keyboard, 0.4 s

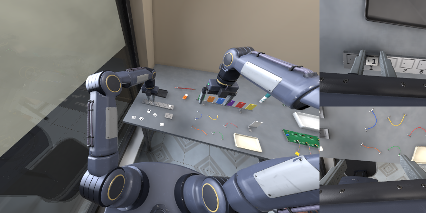R 263 408 355, 0 100 0, 100 0 -10, 110. L -66 607 558, 0 100 0, 96 0 -28, 28. Camera 1429, 0 78 63, 100 0 0

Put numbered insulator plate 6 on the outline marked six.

L> a1 r13
